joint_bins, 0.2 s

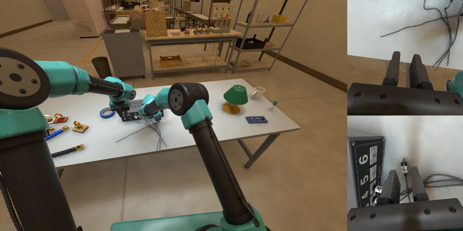R joints -26 63 84 -50 44 127, 727 52 844, 25 -15 -96, -87 -47 -15, 22. L joints -10 31 105 -33 47 36, 630 238 995, 10 5 -99, 6 -100 -5, 20. Camera 52 -7 1506, 72 -6 -69, -9 -100 0

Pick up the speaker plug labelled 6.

130 131 126 127 128 130 61 128 128 128 128 128 128 55
